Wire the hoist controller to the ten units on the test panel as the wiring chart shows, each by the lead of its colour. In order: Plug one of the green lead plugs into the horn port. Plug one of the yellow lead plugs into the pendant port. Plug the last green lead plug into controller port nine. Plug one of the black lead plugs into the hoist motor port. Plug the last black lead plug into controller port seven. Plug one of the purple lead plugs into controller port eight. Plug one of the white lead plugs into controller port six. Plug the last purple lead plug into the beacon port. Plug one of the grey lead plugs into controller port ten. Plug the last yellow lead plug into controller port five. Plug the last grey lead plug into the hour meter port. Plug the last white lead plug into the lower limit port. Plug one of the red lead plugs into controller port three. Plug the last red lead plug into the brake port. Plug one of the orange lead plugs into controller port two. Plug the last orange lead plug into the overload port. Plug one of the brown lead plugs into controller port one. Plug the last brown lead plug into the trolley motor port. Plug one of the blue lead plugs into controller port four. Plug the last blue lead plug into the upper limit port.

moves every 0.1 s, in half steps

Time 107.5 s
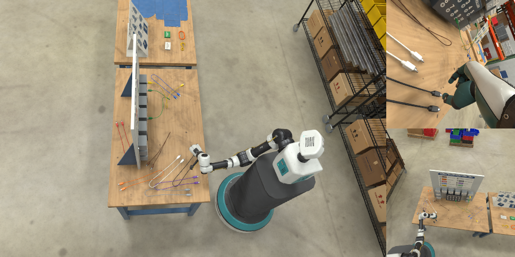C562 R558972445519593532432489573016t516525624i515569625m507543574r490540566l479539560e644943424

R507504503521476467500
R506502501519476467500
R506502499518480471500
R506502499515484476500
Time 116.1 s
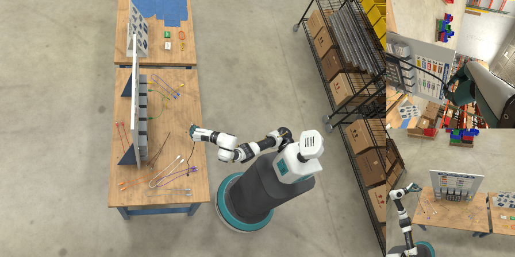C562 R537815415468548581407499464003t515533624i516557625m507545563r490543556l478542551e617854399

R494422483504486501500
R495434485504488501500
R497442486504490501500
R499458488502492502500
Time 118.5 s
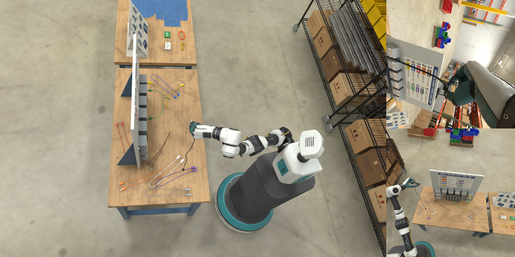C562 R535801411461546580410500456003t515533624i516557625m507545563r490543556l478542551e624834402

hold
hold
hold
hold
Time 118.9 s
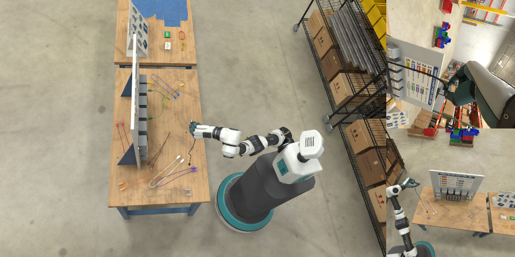C562 R535801411461546580410500456003t515533624i516557625m507545563r490543556l478542551e624834402

hold
hold
hold
hold
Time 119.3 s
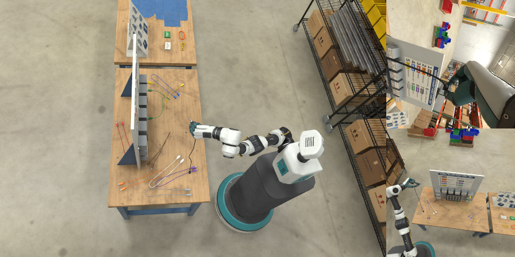C562 R535801411461546580410500456003t515533624i516557625m507545563r490543556l478542551e624834402

hold
hold
hold
hold
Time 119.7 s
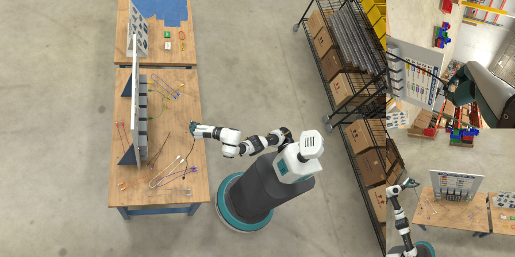C562 R535801411461546580410500456003t515533624i516557625m507545563r490543556l478542551e624834402

hold
hold
hold
hold
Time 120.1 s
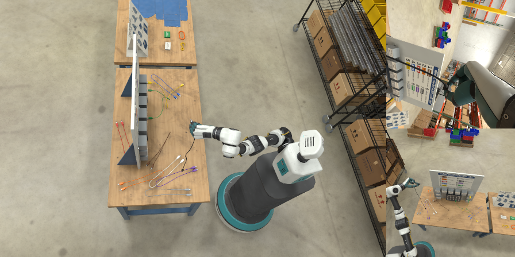C562 R535801411461546580410500456003t515533624i516557625m507545563r490543556l478542551e624834402

hold
hold
hold
hold
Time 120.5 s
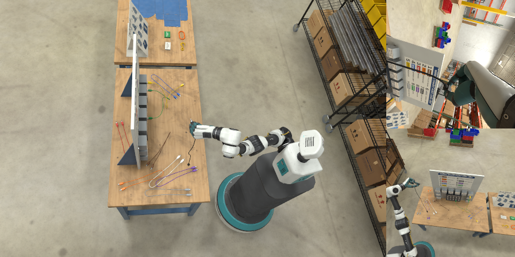C562 R535801411461546580410500456003t515533624i516557625m507545563r490543556l478542551e624834402

hold
hold
hold
hold
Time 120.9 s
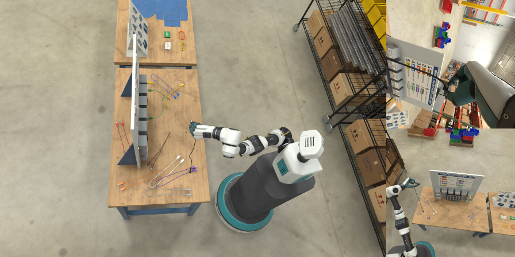C562 R535801411461546580410500456003t515533624i516557625m507545563r490543556l478542551e624834402

hold
Rt504525490
hold
hold
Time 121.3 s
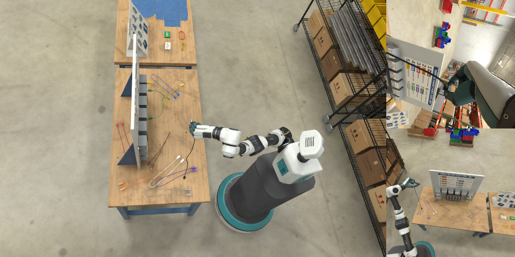C562 R535801411461546580410500456003t515533624i516557625m507545563r490543556l478542551e624834402

B501499500
B504493500
B509482499
R497500505 B515470499
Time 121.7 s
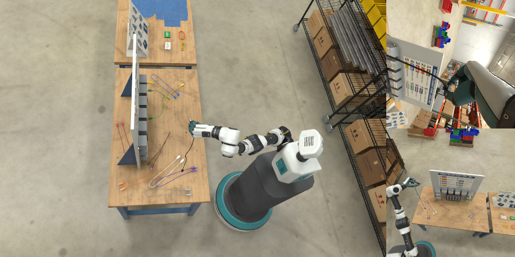C562 R533800413460545580410499456003t515533624i516557625m507545563r490543556l478542551e621834405

B520460499
B524452499
B528446499
B529443498
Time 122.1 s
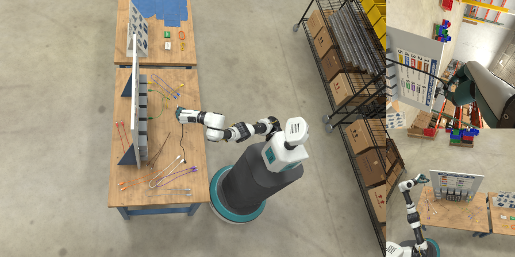C562 R515801434461546580410500456003t515533624i516557625m507545563r490543556l478542551e606834421

B529442498
B529443499
B527449499
B523454498
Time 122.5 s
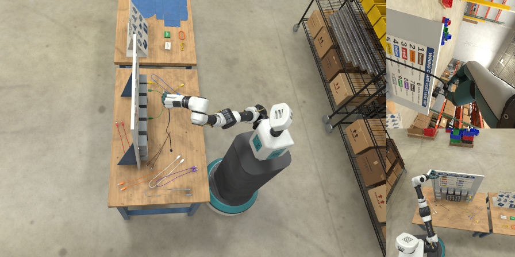C562 R497801454461546580410500457003t515533624i516557625m507545563r490543556l478542551e588834441

B519463499
B514472500
B508484500
hold
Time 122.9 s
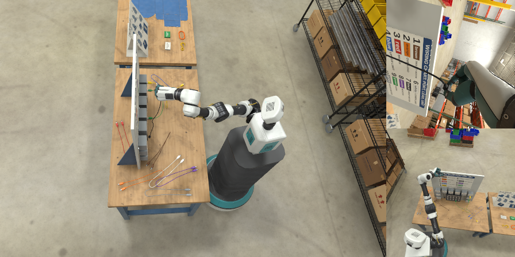C562 R490801463461546580410500457003t515533624i516557625m507545563r490543556l478542551e580834451

hold
hold
hold
hold
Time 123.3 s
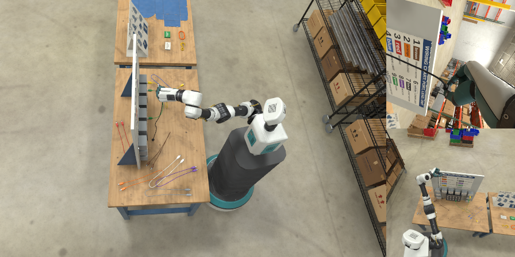C562 R491801461461545580410499457003t515533624i516557625m507545563r490543556l478542551e579834451

hold
hold
hold
hold
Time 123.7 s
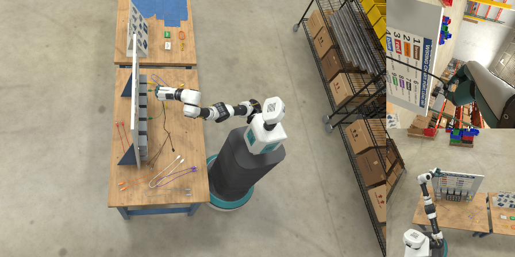C562 R490801462461546580410500457003t515533624i516557625m507545563r490543556l478542551e579834452

R505496497
hold
hold
hold
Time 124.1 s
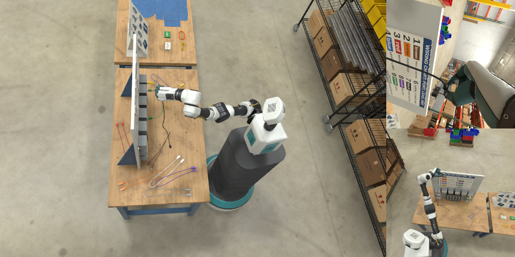C562 R490801462461546580410499457003t515533624i516557625m507545563r490543556l478542551e579834452

hold
hold
hold
hold
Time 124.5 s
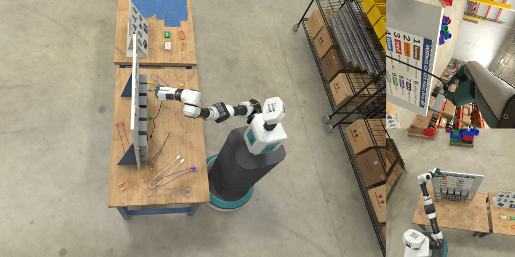C562 R490801462461546580410500457003t515533624i516557625m507545563r490543556l478542551e579834452

hold
hold
hold
hold
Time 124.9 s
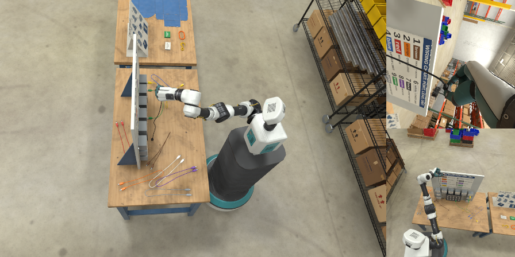C562 R490801462461546580410500457003t515533624i516557625m507545563r490543556l478542551e579834452

hold
hold
hold
hold
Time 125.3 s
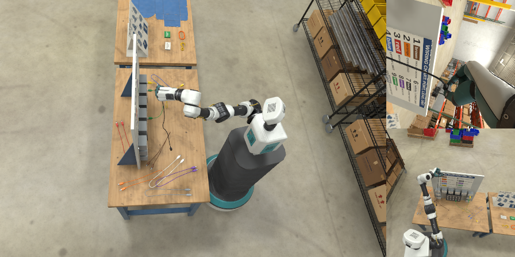C562 R490801462461546580410500457003t515533624i516557625m507545563r490543556l478542551e579834452

hold
hold
R506496501
R519498512500506500500t503522492i504479492
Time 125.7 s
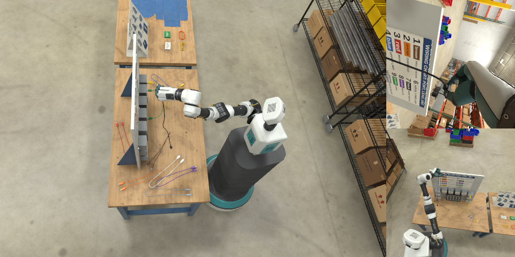C562 R490801462461546580410499457003t515533624i516557625m507545563r490543556l478542551e579834452

R535502527500510500500t502520493i503481493
R551508544500516500500t502518494i503483493
R564510555500520500500t502516494i503483493
R572512561500522500500t502516495i503484494
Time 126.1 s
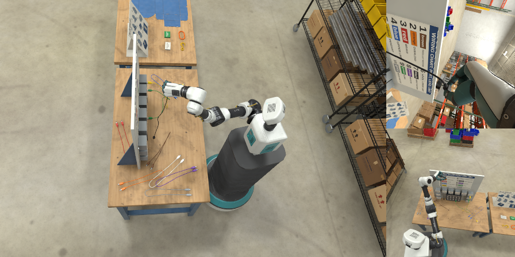C562 R501803473471546584405499468003t516533624i516558626m507545563r490543556l478542551e574844451

R576512562500524500500t502515495
R577512564501526498500i503485494
R576512562501524498500
R571522559500524498500
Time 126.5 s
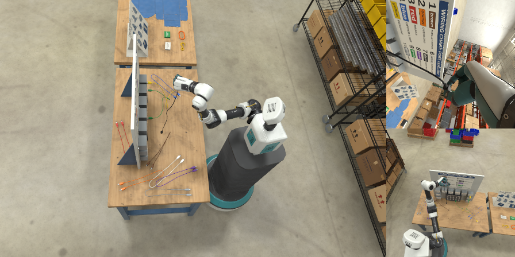C562 R517807486485546588401499483003t516533624i517558626m507545563r490543556l478542551e570854452

R569534560500524500500t501514496
R567542558500522500500i501486495
R566546554500522498500
R561552551500520498500
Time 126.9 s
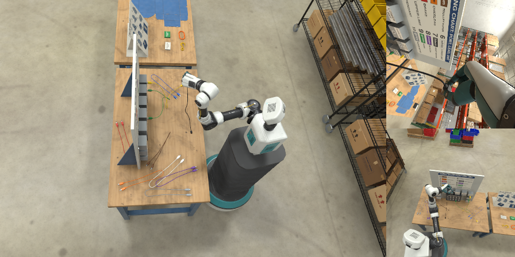C562 R529815497496546589400499497003t515533624i516558626m507545563r490543556l478542551e567865454

R556562549501518498500
R554568545502518500500
R548570540500518500500
R541570527500516500500
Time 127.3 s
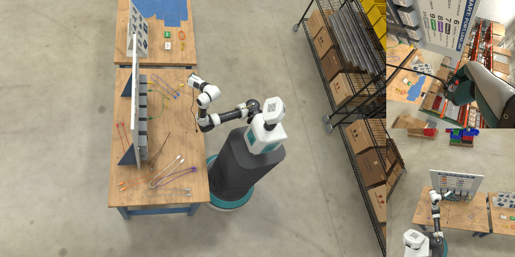C562 R541832508509546588401499510003t515533624i516558626m507545563r490543556l478542551e565880458

R529566510500514498500
R500550471
R472532435500504500500
R457524413
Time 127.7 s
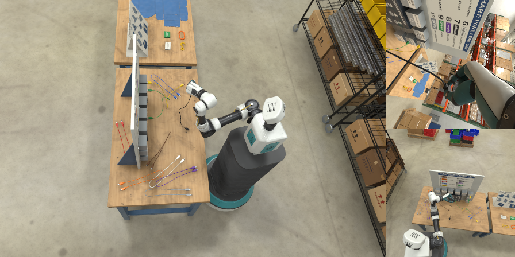C562 R540842501513546588401499515003t515533624i516558626m507545563r490543556l478542551e569891454

R455524412
R455524414
R455526420498498499500
R448542444494492493500
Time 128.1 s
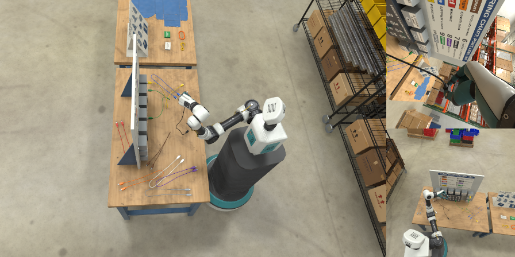C562 R529848484513546588401501515003t515533624i516558626m507545563r490543556l478542551e574893444

R445562474489484488500
R446582496484476485500
R449592502481468482500
R456598496481462482500
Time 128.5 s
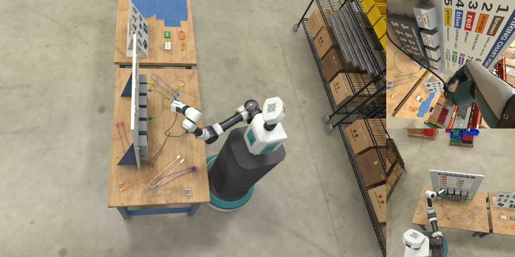C562 R518864482505553584401512499003t515533624i516558626m507545563r490543556l478542551e575900447

R461598484482458484500
R469598472485458487500
R472600468487456489500
R475600463487456489500
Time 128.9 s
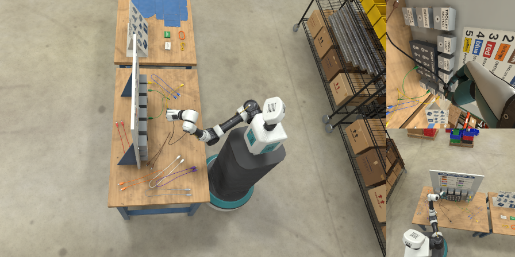C562 R508889476484564575409521463003t515533624i516558626m507545563r490543556l478542551e579912450

R479598462488456491500
R482598459488456491500
R483602455488454493500
R487600454488454494500
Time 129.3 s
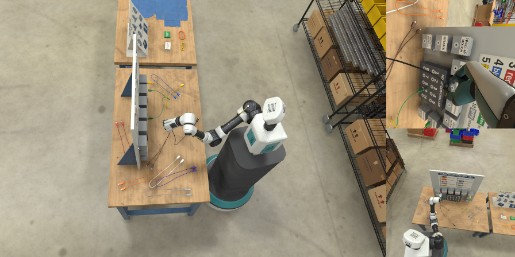C562 R503911467466571562428522435003t515533624i516558626m507545563r490543556l478542551e586924453

R491602453487454495500
R493600454487454497500
R497600453487454499500
R501600452487454499500
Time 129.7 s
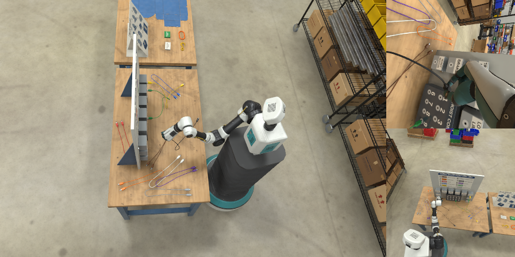C562 R501933457451577541454517413003t515533624i516558626m507545563r490543556l478542551e595935459

R503602452488454501500
R506602454488454503500
R510602455486454503500
R516602455485454506500
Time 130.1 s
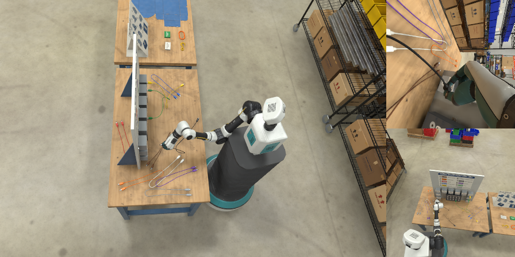C562 R502955446440579516485508402003t515533624i516558626m507545563r490543556l478542551e602944467

R515600458485456508500
R494582466487466507500
R467560475491478504500
R445534484495488503500
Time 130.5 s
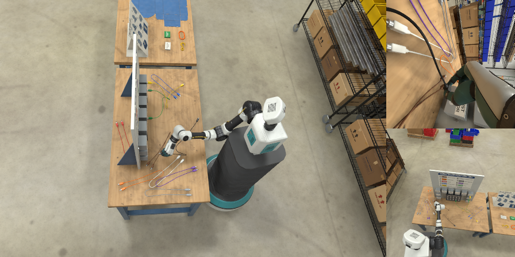C562 R500970439436577497505501400003t515533624i516558626m507545563r490543556l478542551e604946473

R439518492
R439506496
R448500498
R471496499
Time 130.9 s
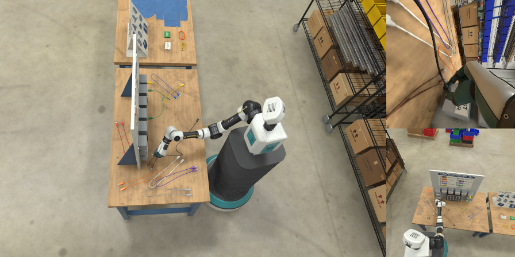C562 R487974438436577495507500400003t515533624i516558626m507545563r490543556l478542551e592939473

hold
hold
hold
R498496499
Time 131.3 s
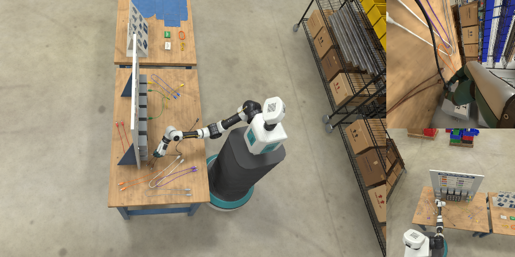C562 R486974438436576495507500400003t515533624i516558626m507545563r490543556l478542551e591938473

R491496498
R488496501500500502500
R490496500
R492496500499498502500
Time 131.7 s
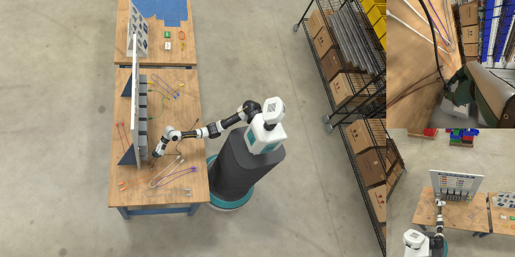C562 R484974438435576495507500400003t515533624i516558626m507545563r490543556l478542551e589936473

R492496500
R492496502500500502500
R494494499
R493494497
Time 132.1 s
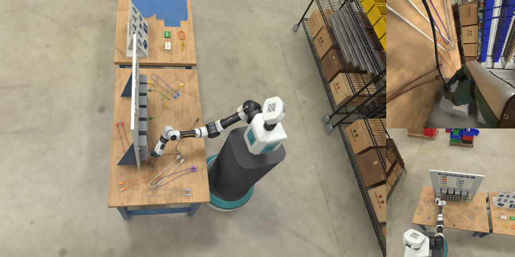C562 R481973438434575495508500400003t515533624i516558626m507545563r490543556l478542551e588934474

R493496497
R496498499
R496496499
hold
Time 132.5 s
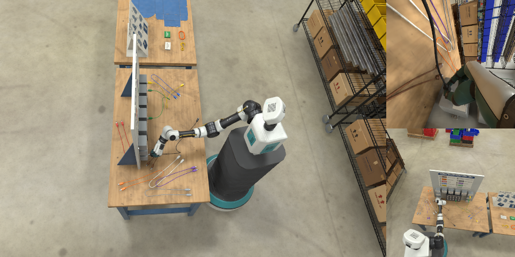C562 R480974438435575494508499400003t515533624i516558626m507545563r490543556l478542551e586933473

hold
R498496500
hold
Rt501517494i503482493
R494496501t503528487i506472486m500500501r500500501
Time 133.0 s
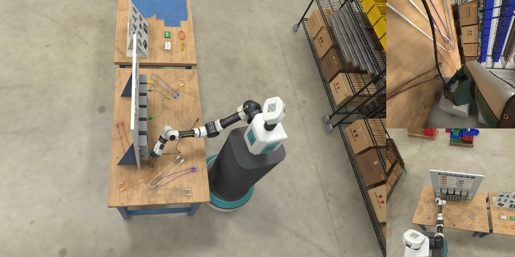C562 R480974438435576494508499400003t515534624i516558626m507545563r490543556l478542551e586933473

R489496505t504534483i507466481
R487496505i507465481
R485494506r500501499
R481494506m500500499
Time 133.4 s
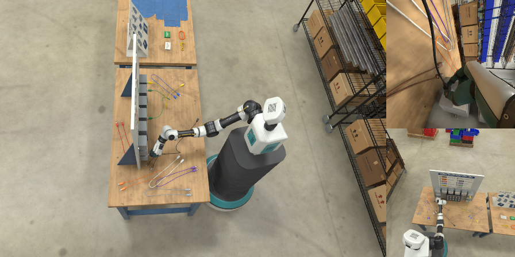C562 R479974438435576494508499400001t516535623i517558626m507545563r490543556l478542551e584931474

R479494507
R477494507
R481496508
hold
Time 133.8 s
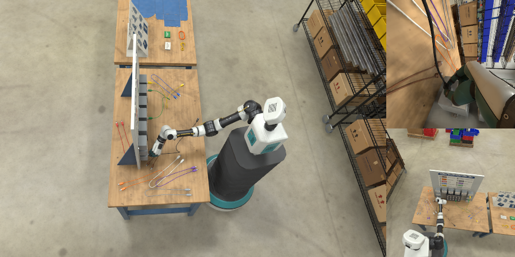C562 R478974438435576493509499400001t516536623i517559626m507545563r490543556l478542551e582929474

R483496508i506463480
R489496507
R497496505
R502496501
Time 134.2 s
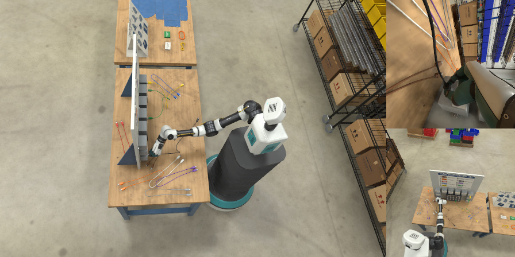C562 R478974438435576494508499400001t516536623i517559626m507545562r490543556l478542551e583930474

R508496500
hold
hold
hold
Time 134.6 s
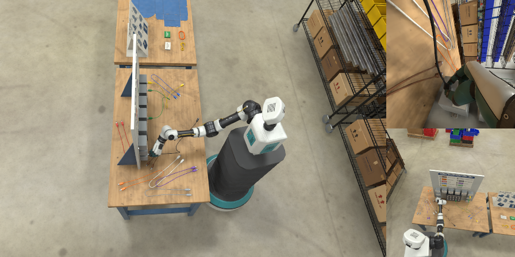C562 R478974438435575494508499400001t514536623i516559626m507545562r490543556l478542551e584931474

Rt503517494i503480492
Rt501500500i500499500
Rt500498500i499502500
Rt500496500i499504500
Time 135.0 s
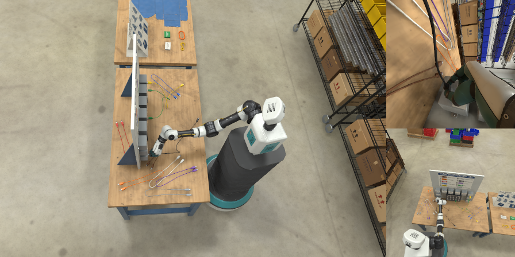C562 R479974439434575494508499400004t514534623i516561627m507545562r490543556l478542551e585932474

R504496499t500490500i499509499m500500502r500499502l500499501
Ri499509498m500499507r500500504l500499503
Rt501495501i499505499m499500507r500499504l500499503
Ri499500500m499500506r500497504l501499505
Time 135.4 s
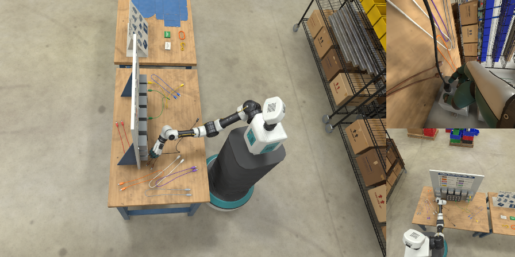C562 R479974439434575495508499400016t514526623i515570625m507544567r490543559l478541553e585932474

Rm500500505r500497504l500500503
Rm500500502r500498504l500500503
Rm500500502r500500502
Rm500500502r500500502
Rl501500501
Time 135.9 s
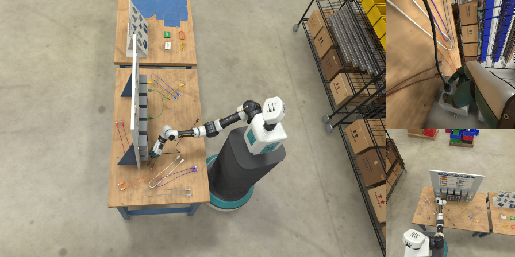C562 R479974439434575495508500400016t515526624i515569626m506544573r490540564l478540558e585932474

R512490499r500500502
R527480500r500501501
R541474501l500499501
R549474501
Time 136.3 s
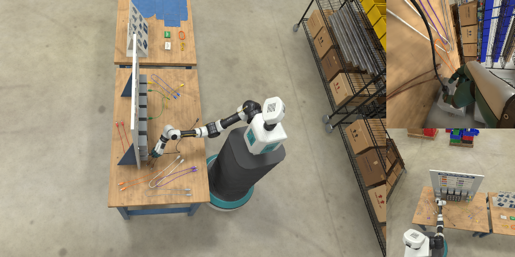C562 R483971439434575495508499400016t515526624i515569626m506544574r490540566l479540559e589936474

R554476502
R558478501
R558478513500504498500
R557476534501512496500
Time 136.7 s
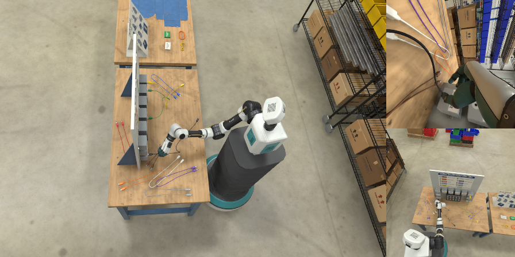C562 R495966440434575495507499400016t515526624i515569626m506544574r490540566l478539559e599944475

R545476561504524493500
R528478586506536490500
R517480601508544490500
R516480605508546490500
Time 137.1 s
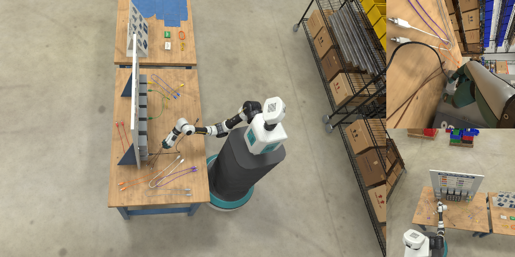C562 R502963455439579510487502401016t515526624i515569626m506544574r490540566l478539559e606948482

R520480604508548492500
R522478606509550494500
R524478605509550494500
R526478605509550496500
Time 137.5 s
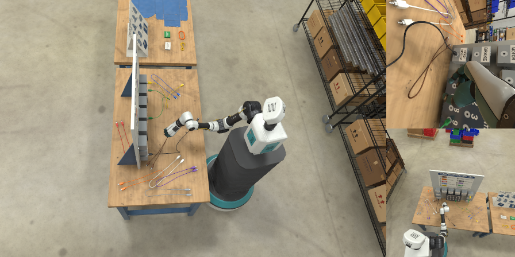C562 R507959481453581536451510413016t515526624i515569626m506544574r490540566l478539559e609950492

R528478604510550498500
R529480600510548498500
R528480596510546500500
R526480586508544500500
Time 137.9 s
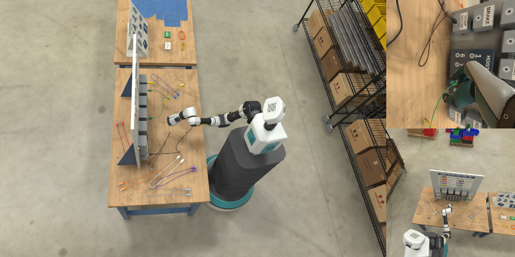C562 R513955503470579554424515436016t515526624i515569626m506544574r490540566l478539559e612949504

R525484574508538500500
R521486563508532500500
R516488542506522501500
R508492519
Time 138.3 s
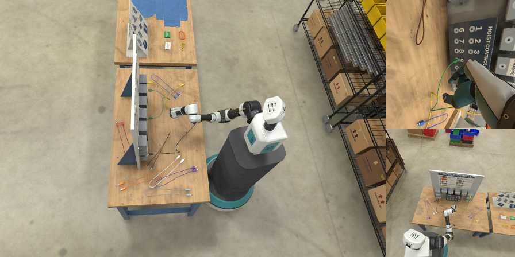C562 R518952517483576563412517456016t515526624i515569626m506544574r490540566l478539559e613948511

hold
hold
hold
hold
hold
